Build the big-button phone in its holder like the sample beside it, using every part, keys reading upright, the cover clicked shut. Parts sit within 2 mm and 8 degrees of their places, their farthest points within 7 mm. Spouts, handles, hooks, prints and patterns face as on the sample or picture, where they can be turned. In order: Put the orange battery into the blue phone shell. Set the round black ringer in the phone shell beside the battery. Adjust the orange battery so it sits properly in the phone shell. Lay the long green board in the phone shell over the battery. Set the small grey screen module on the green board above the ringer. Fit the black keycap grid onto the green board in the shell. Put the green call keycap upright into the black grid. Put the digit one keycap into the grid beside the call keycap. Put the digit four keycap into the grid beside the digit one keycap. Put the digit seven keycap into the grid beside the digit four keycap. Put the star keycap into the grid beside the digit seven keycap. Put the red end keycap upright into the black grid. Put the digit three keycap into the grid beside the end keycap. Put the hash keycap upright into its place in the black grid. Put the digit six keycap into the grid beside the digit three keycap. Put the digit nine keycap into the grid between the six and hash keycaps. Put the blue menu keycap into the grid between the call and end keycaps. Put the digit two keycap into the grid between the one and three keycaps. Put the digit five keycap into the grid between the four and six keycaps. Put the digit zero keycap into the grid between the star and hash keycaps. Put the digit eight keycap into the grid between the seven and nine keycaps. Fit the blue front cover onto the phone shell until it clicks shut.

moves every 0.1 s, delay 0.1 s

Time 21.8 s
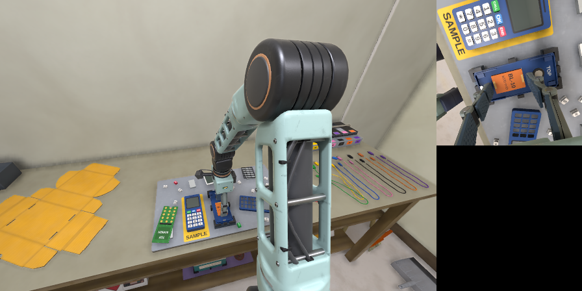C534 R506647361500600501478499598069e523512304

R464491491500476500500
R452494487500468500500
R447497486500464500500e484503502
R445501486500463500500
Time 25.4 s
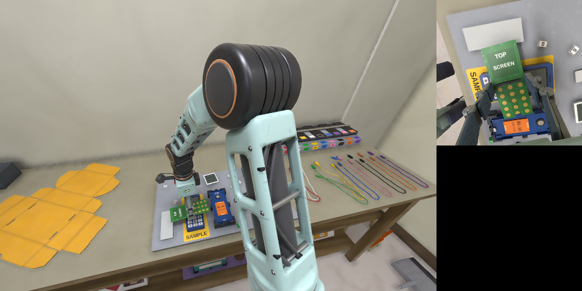C534 R475643356500600501479499598062e511513304

R532500511500550500500
R532501511500549499500
R533504511500549499500
R533506511501549499500
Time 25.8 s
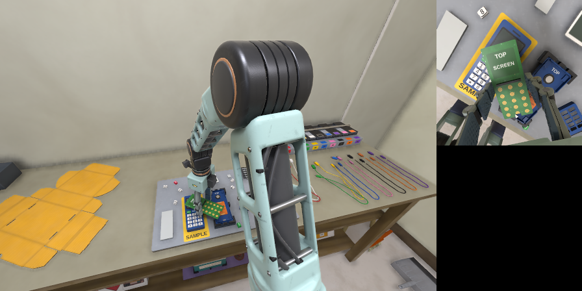C534 R490643361500600501552499586062e512512302

R532506511501548499500
R528506510501544500500
R522506508500533500500
R514504505500520500500
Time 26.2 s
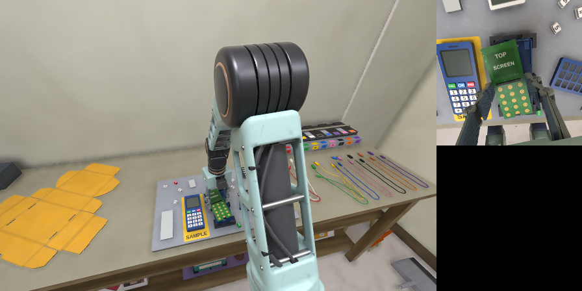C534 R503646365500600501594499533062e513513304

R506501502501509499500
R501500500
R500500500500500500500
hold
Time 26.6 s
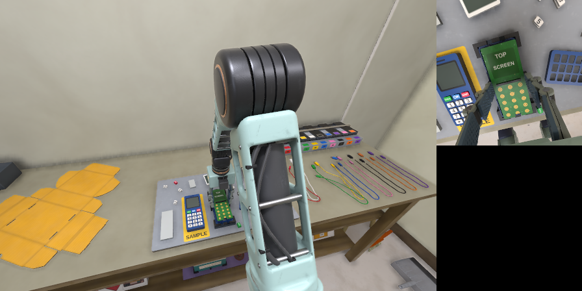C534 R505647366501600502598499521062e512514305

hold
R498502500
R497503500500500501500
R498503500
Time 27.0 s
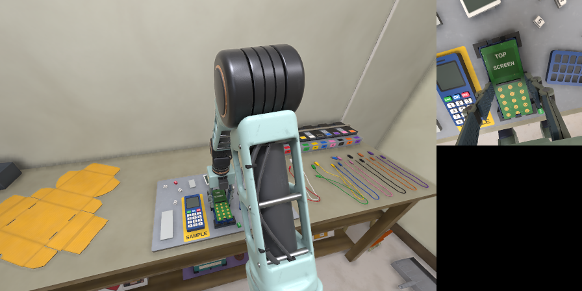C534 R505647366501600501598499521062e512514305

R500503499
R500503499
R500502500
hold
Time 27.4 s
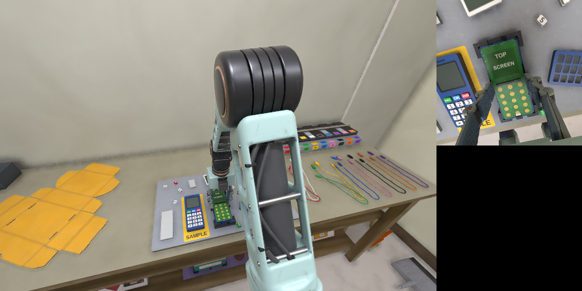C534 R505648365500600501598500521062e512514306

R500501500
hold
hold
R500499500
R500498500
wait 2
R500502501
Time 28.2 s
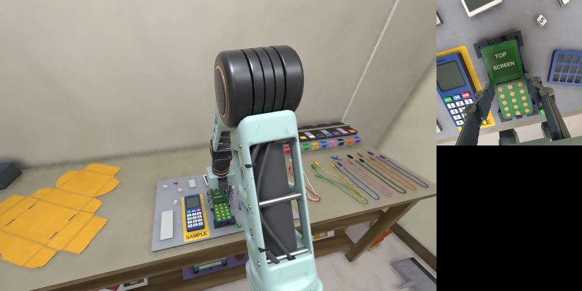C534 R505648365500600501598500521062e513514306

R500503500
hold
hold
R500501500499500500510
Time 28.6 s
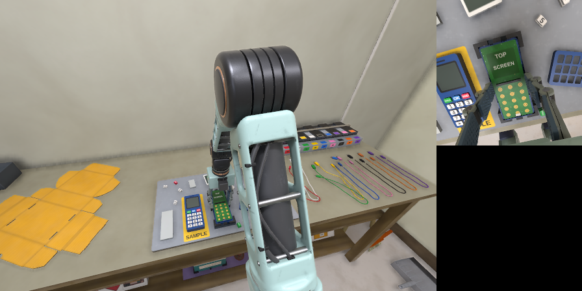C534 R505648366500600502598500521062e512514306

R500501500499500500506
hold
hold
R500497500
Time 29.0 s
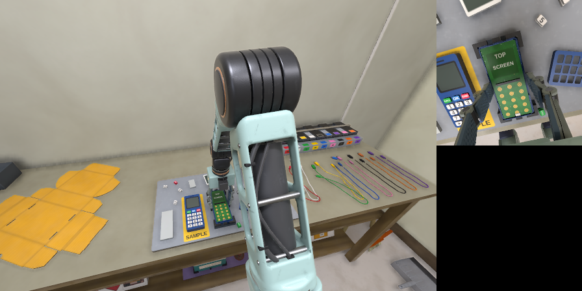C534 R505649366500600501598500521068e512514307

R500492500
R498490506
R495492517500499500500
R492496532500497500504
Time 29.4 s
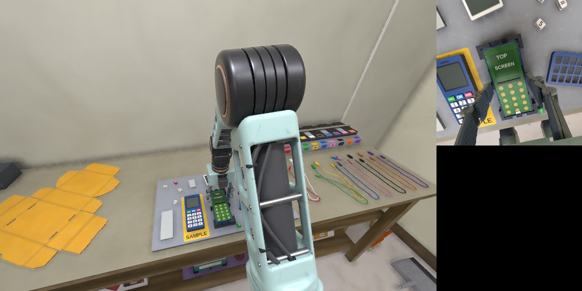C534 R504646367500600501598500521068e513514306

R488499547500495500500
R485503554500494500500
R484507555500494500500e488530535
R487509546501495500500e489528530
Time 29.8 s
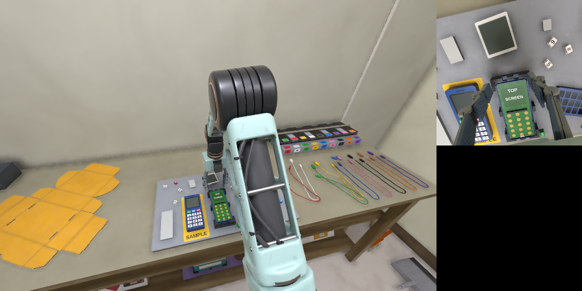C534 R500645385500600500596500528072e510521317

R492508532501497500500
R496505516501498501500
R498503506
R500501501501500500500
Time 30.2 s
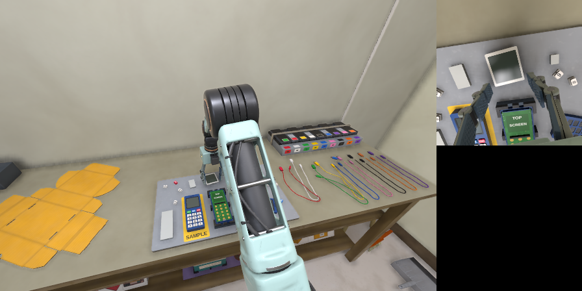C534 R496648399500600500594500533072e507531327

hold
hold
R500504500
R500508500
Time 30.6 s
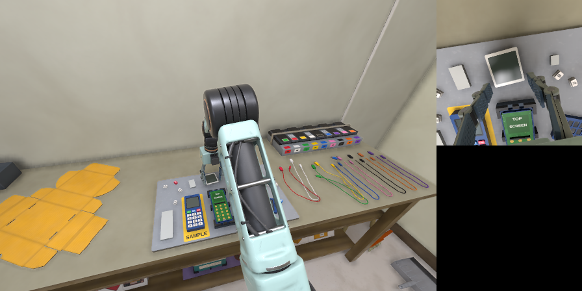C534 R496648400500600501594500533072e507531327

R500508499
R501506499
R501504500
R500502501500500500484
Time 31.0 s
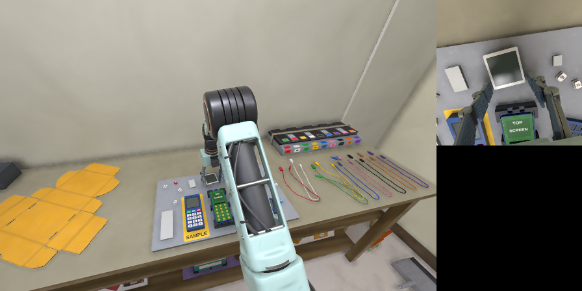C534 R496651400500600501594500533072e507532328

hold
hold
hold
R500498499
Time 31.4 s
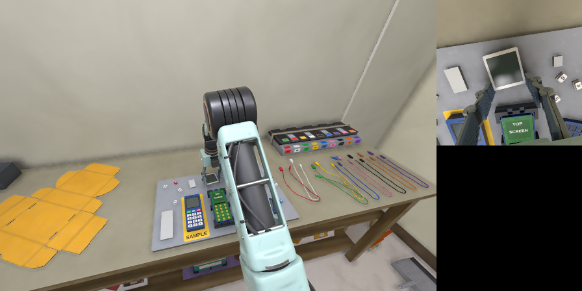C534 R496652400500600501594500533062e507533328

R501490496
R503482490501501500500
R508482473500503500500
R512487455500505500500
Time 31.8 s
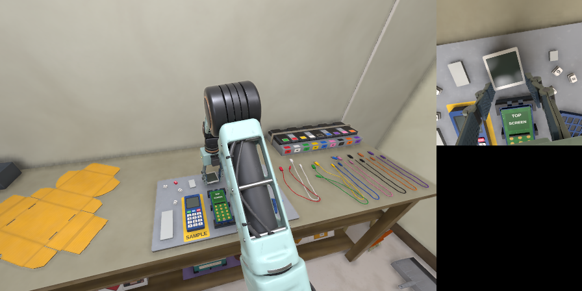C534 R497647396500600502595500532062e507529325

R515494444500506500500
R515499443499506500500
R512504457498505500500
R508506473498504499500
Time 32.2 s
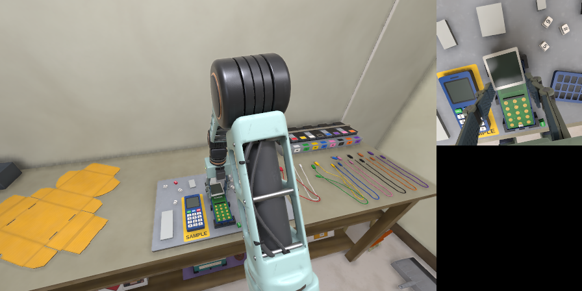C534 R503645373499600502597500523062e511517310

R504505488
R501502497
hold
hold
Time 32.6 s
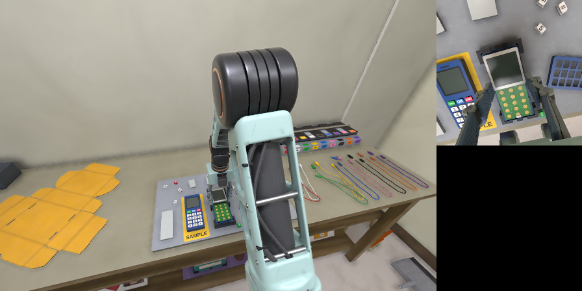C534 R504647369500600501598500521062e512515307

R499501500
R499502500
R499503500500501501500
R500503500
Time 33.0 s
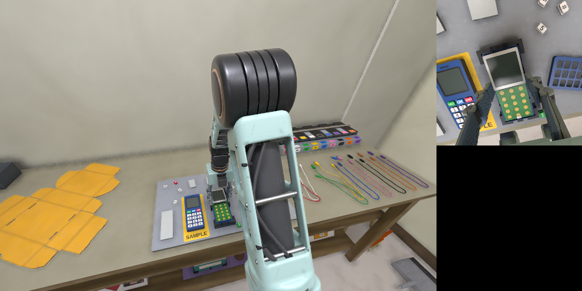C534 R504647369500600501598500521062e512515307

R501503500
hold
hold
hold
R500501500500500499510
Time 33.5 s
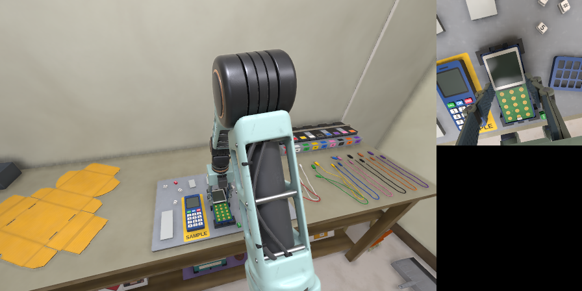C534 R504648369499600501598501520062e512515308

R500500500500500499506
R500495500
R501489501
R507487510
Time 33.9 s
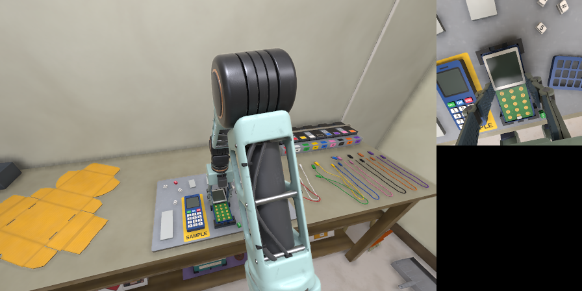C534 R504647368500600501598500520063e512515307

R515490522500501500506
R525494538500503500500
R533496548500504500500
R537498553500504500500
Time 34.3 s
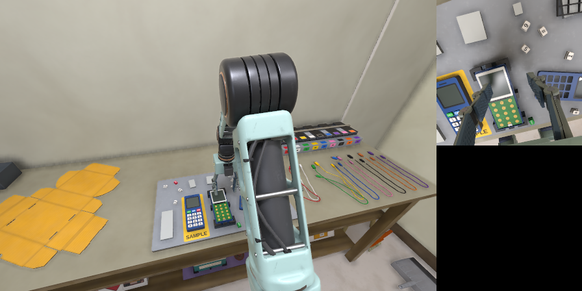C534 R511643378500600501598500518072e514517311

R539501556501504500500
R538505555501504500500
R538507554501504500500
R537510554501504500500
